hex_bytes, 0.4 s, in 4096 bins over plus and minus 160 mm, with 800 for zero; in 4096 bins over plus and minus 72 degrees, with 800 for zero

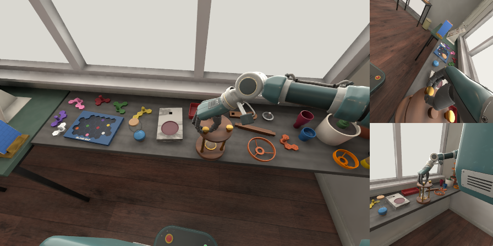R 75 474 328, 0 100 -3, -99 0 10, 19, tips 15 29 124, 24 62 125, 6 63 125, -10 42 56, -22 42 51. Base. Camera 672, 0 80 60, 100 0 0

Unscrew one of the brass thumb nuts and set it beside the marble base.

7F980D80180F7E136DF57800800800800800800800800800800800800800800800800800800
